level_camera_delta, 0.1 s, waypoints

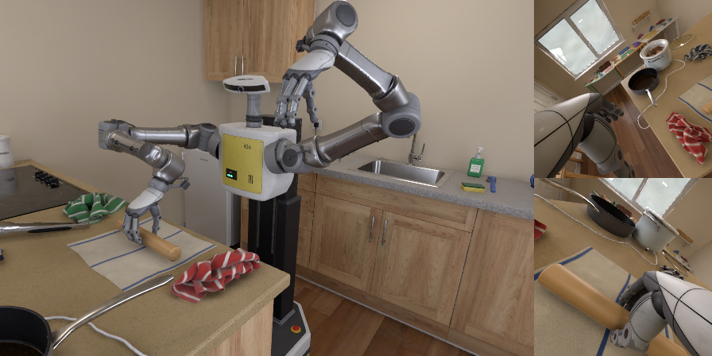R -355 460 881, 0 100 0, -64 0 -77, 36, tips 14 20 134, 25 72 136, 6 73 135, -11 73 131. L 68 68 697, 0 100 0, 61 0 79, 104, tips 9 10 133, 25 -112 135, 6 -113 135, -11 -113 131. Base. Camera 1400, 1 28 96, 100 -4 0

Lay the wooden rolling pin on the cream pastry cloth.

R500499500500499500502t500499500i500501500m500501500r500501500 L500500500500500500500 B500501500
